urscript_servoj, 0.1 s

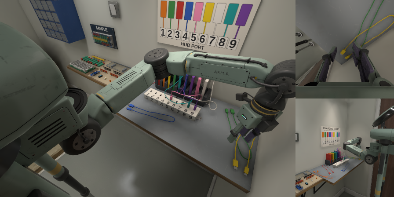R joints 5 102 80 91 -101 -102 34, 565 -411 107, 2 3 -100, 75 -66 0, 46. Torso joints 585. Base. Camera 168 -330 534, 58 47 -66, 60 -80 -4
servoj([0.0845, 1.7777, 1.3931, 1.5865, -1.7639, -1.7783, 0.5941])
rq_move(157)
set_torso([0.585])
set_base([0.000, 0.000, 0.0000])

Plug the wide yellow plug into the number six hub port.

servoj([0.1238, 1.7372, 1.3995, 1.5910, -1.7316, -1.7521, 0.8688])
rq_move(148)
